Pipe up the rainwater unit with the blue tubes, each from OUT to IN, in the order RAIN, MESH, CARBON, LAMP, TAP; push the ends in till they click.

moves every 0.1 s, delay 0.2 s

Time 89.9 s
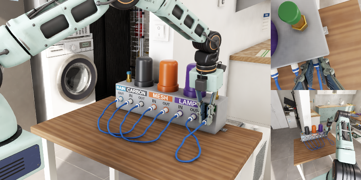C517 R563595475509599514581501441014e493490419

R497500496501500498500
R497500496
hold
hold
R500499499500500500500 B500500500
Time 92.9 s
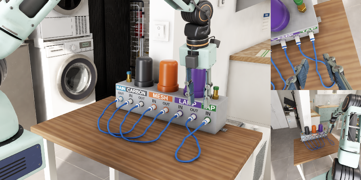C517 R552572460512598516581500441040e478466406

hold
hold
hold
hold
hold
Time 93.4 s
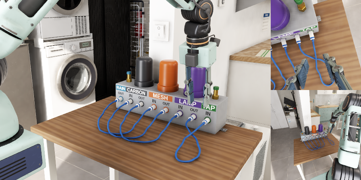C517 R552572459511598516581500441040e478466406

hold
hold
hold
hold
hold
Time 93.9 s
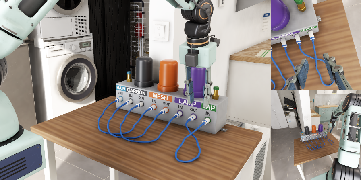C517 R552572459511598516581500441040e478466406

done
